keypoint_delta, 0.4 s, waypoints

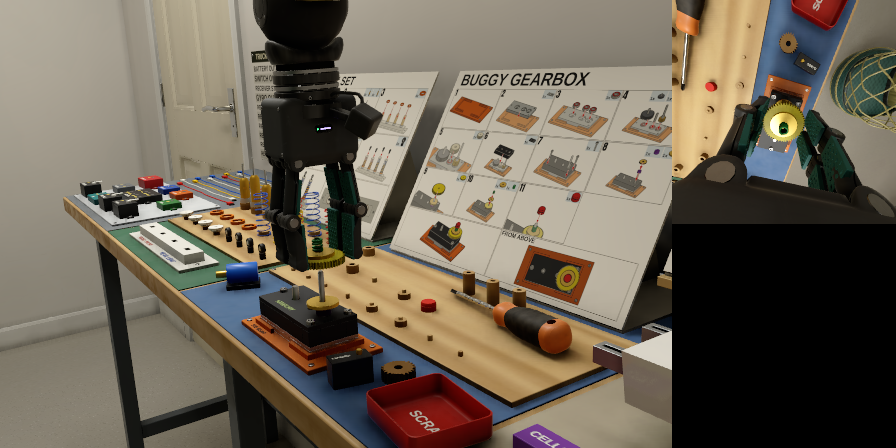R -29 180 663, 0 100 0, -87 0 -50, 48. Camera 291, -1 24 97, 100 6 0

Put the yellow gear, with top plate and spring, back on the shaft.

R501502500494500498502500502
